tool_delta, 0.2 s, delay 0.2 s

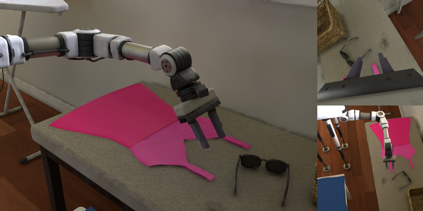R 142 473 743, 44 83 -35, -79 18 -58, 48. Camera 1140, 0 45 89, 100 0 0

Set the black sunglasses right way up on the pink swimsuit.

R494411545514509470488
